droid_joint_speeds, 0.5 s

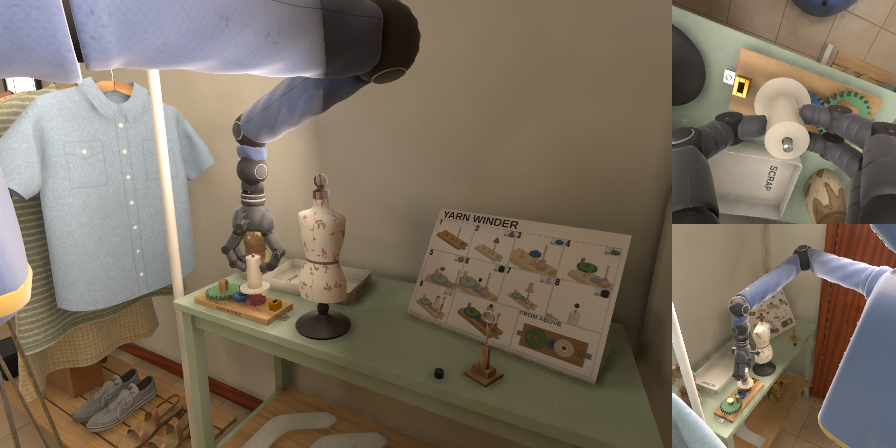R joints 95 14 -109 108 -69 0 62, 639 80 119, -2 5 -100, -51 86 5, 29, tips 0 -27 158, 15 24 160, -15 24 161. Torso joints 774. Base. Camera 130 -736 469, 69 69 -24, 70 -71 -1

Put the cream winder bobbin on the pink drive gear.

[0.14, 0.20, 0.07, 0.36, -0.07, -0.05, 0.21, 0.70, 0.000, -0.012, 0.000, 0.000, 0.016, 0.001, 0.000, 0.020, -0.001, -0.007, 0.000, 0.000, 0.000]
